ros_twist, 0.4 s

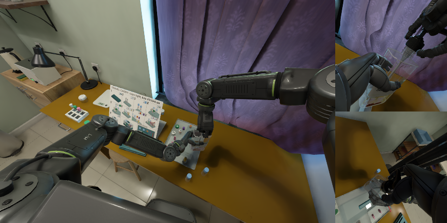R 471 -68 1058, 23 6 -97, -92 -30 -24, 42, tips 13 12 104, 20 67 105, 6 67 106, -8 33 55, -18 33 50. L 470 -74 962, 21 -95 -24, -98 -20 -4, 43, tips 14 -15 105, 17 -71 107, 3 -70 106, -11 -69 102, -23 -70 92. Base. Head 14 49. Camera 131 20 1530, 64 16 -75, 25 -97 0

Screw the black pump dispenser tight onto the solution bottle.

right_twist: {linear: {x: 0.001, y: -0.002, z: -0.002}, angular: {x: 0.00, y: 0.00, z: -0.07}}
right_gripper: {position: 0.026}
right_thumb: {thumb_x: 0.000, thumb_y: 0.024, thumb_z: 0.000}
right_index: {index_x: 0.000, index_y: -0.024, index_z: 0.000}
right_middle: {middle_x: 0.000, middle_y: -0.024, middle_z: 0.000}
right_ring: {ring_x: 0.000, ring_y: 0.000, ring_z: 0.000}
right_little: {little_x: 0.000, little_y: 0.000, little_z: 0.000}
left_twist: {linear: {x: 0.000, y: 0.000, z: 0.000}, angular: {x: 0.00, y: 0.00, z: 0.00}}
left_gripper: {position: 0.029}
left_thumb: {thumb_x: 0.000, thumb_y: 0.000, thumb_z: 0.000}
left_index: {index_x: 0.000, index_y: 0.000, index_z: 0.000}
left_middle: {middle_x: 0.000, middle_y: 0.000, middle_z: 0.000}
left_ring: {ring_x: 0.000, ring_y: 0.000, ring_z: 0.000}
left_little: {little_x: 0.000, little_y: 0.000, little_z: 0.000}
cmd_vel: {linear: {x: 0.000, y: 0.000}, angular: {z: 0.000}}
head: {pan: 0.00, tilt: 0.00}
